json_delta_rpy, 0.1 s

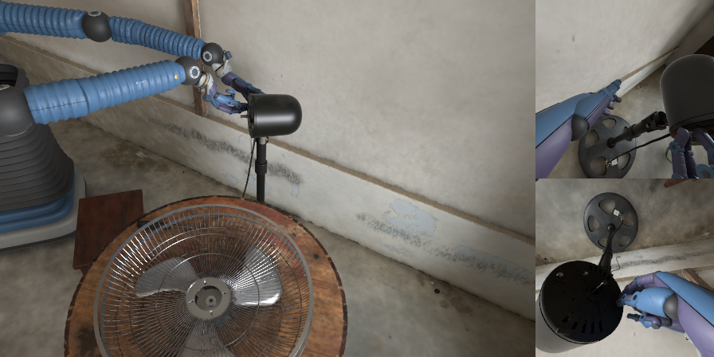R 1039 -434 859, 98 -6 -20, -17 33 -93, 2, tips 21 64 139, 22 83 143, 6 80 142, -9 31 71. L 1046 -357 763, -11 -87 -49, -88 -15 45, 5, tips 62 -120 84, 26 -137 132, -5 -143 138, -21 -132 135. Camera 766 -1476 1616, 23 65 -73, 96 -29 5

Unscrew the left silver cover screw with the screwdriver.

{"right": {"grip": 0.04, "index": {"index_x": 1.5, "index_y": 0.5, "index_z": -0.2}}}
